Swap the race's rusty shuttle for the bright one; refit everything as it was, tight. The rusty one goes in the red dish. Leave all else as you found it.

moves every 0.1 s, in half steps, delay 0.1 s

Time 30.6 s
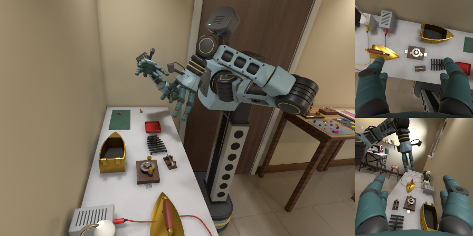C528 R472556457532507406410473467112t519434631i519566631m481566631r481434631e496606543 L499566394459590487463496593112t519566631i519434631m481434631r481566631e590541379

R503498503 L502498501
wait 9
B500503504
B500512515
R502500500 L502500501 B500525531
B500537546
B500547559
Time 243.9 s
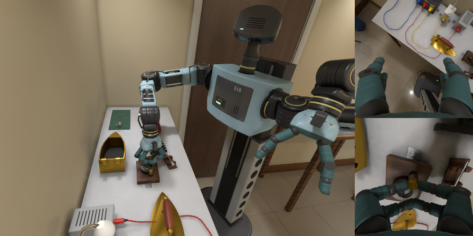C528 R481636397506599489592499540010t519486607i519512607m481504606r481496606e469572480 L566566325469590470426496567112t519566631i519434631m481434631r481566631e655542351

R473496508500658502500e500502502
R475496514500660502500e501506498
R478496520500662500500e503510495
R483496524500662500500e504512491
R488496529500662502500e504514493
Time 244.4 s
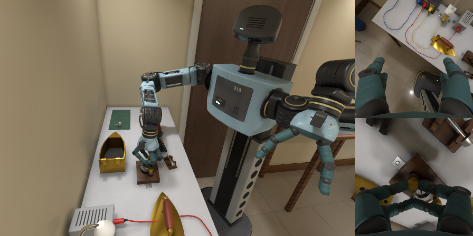C528 R476636398493599490579500439010t519486607i519512607m481504606r481496606e470573479 L566566325469590470426496567112t519566631i519434631m481434631r481566631e655542351

R495496530500660502500e504514493
R501496531500656502500
R507496529500648500500
R510496526500626500500
R511496522500602500500
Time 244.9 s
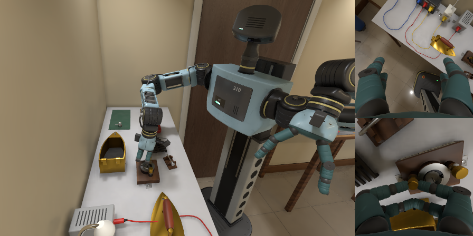C528 R473636403488599502483500401010t519486607i519512607m481504606r481496606e471576478 L566566325469590470426497567112t519566631i519434631m481434631r481566631e655542351

R512496516502580500500
R513496513502568500500
R513496511500560500500
R512496509500558500500t500518484i500475470e501504498
R514496509500556500500
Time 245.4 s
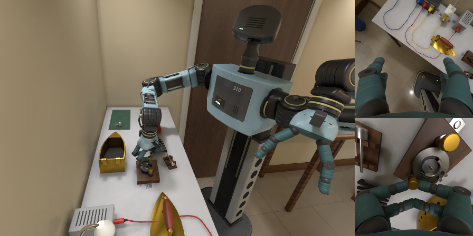C528 R475636406491599509430501428010t519486607i519512607m481504606r481496606e472579477 L566566325469590470426496567112t519566631i519434631m481434631r481566631e655542351

R514496507500556500500
R514496507500556500500
R514496507500558500500
R515496505500558500500
R515496505500558500500
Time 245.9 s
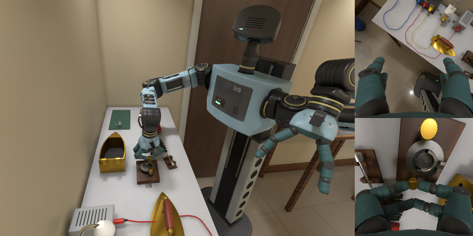C528 R476636407495599512408500460010t519486607i519512607m481504606r481496606e472581477 L566566325469590470426497567112t519566631i519434631m481434631r481566631e655542351

R515496503500556500500
R515496503500556500500
R515496501500556500500
R515496501500558500500
R514496499500558500500e504508499
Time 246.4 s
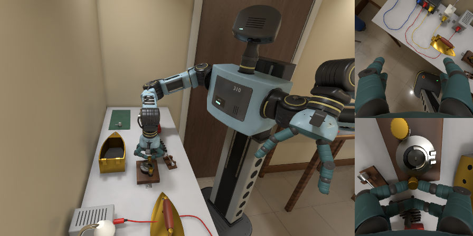C528 R478636408500599514400500498010t519486607i519512607m481504606r481496606e473583477 L566566325469590470426497567112t519566631i519434631m481434631r481566631e655542351

R514496499500558500500e502504500
R514496497500556500500
R514496497498558500500
R513496495498558500500
R513496495498558500500
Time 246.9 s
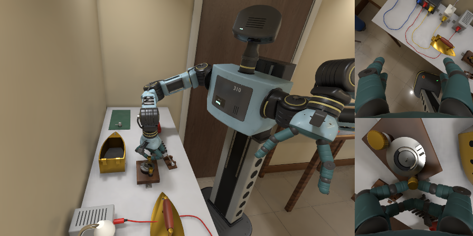C528 R481636408505599513407500536010t519486607i519512607m481504606r481496606e474585477 L566566325469590470426497567112t519566631i519434631m481434631r481566631e655542351

R513496495500558500500
R511496495500558500500
R511496493500558500500
R511496493500556500500
R507496494500540500500t500518484i500476469
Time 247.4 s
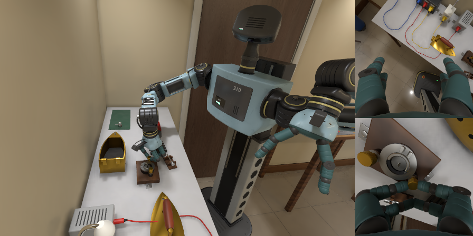C528 R482636407510599510428500569010t518486607i519512607m481504606r481496606e475587477 L566566325469590470426496567112t519566631i519434631m481434631r481566631e655542351

R503496495498524500500
hold
hold
R500500500500500500500
hold
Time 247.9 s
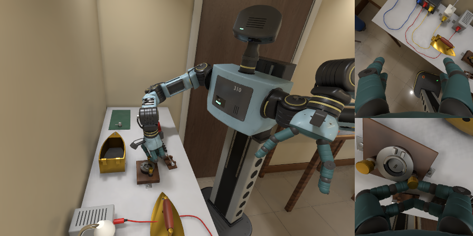C528 R483636406511599508441500581010t518486607i519512607m481504606r481496606e475589478 L566566325469590470426496567112t519566631i519434631m481434631r481566631e655542351

hold
R500498500
hold
R500498498500502500500
R498496492500518500500
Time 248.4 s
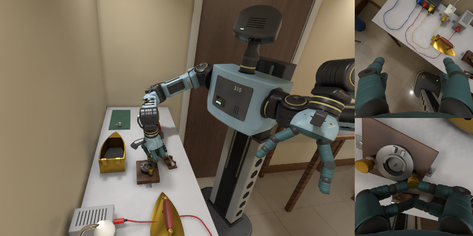C528 R484636406511599508440500580009t518486607i519511606m481504606r481496606e475589478 L567566325469590470426496567112t519566631i519434631m481434631r481566631e655542351

R497494486500540500500
R496494484500542502500
R497494488499530502500
hold
Rt500518483i500476473
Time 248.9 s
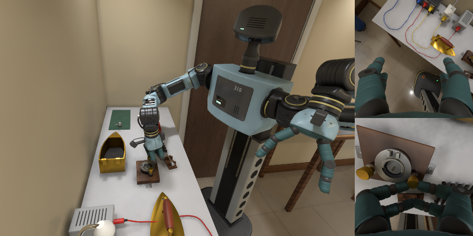C528 R484636406512599506456500590008t518487607i519511606m481504606r481496606e476590478 L567566326469590470426496567112t519566631i519434631m481434631r481566631e655542351

R490494492
R490494492500502500500
hold
hold
R498502500
hold
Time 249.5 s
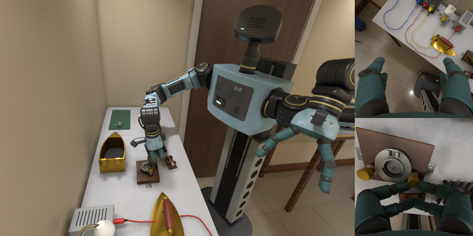C528 R485636405512599506459500591007t518488606i519511607m481504606r481496606e476590478 L567566326468590470426496567112t519566631i519434631m481434631r481566631e655542351

hold
R488498494500500500500t500514487i500478476m500476472r500524472
Rt500513489i500481480
Rr500525471
Rt500511489i500483481m500477472r500523472
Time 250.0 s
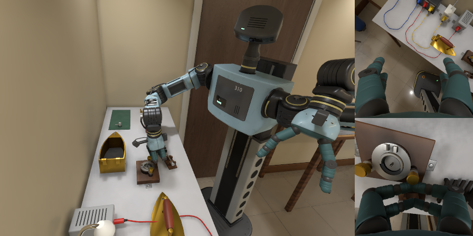C528 R486636406511599505458500591000t518494604i519504604m481504607r481496607e476591479 L567566326468590470426496567112t519566631i519434631m481434631r481566631e655542351

Rt500503495i500492491m500488485r500513485
Rt500491502i500509502m500507498r500494498
Rt500485505i500518505m500518502r500483502
Rt500485505i500518505r500483503
Rt500489503i500514503
Rt500497501i500505501m500505501r500495501
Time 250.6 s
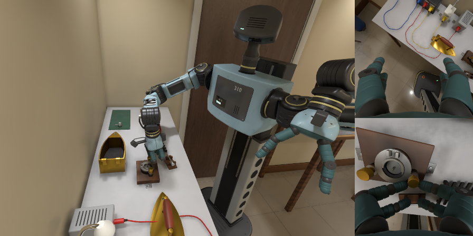C528 R484636405511599505458500591021t518481609i519518608m481517608r481484608e476590478 L566566325469590470426496567112t519566631i519434631m481434631r481566631e655542351

Rt500501500i500499500m500501500
Rt500503500
Rm500499500
Rr500501500
Ri500499500
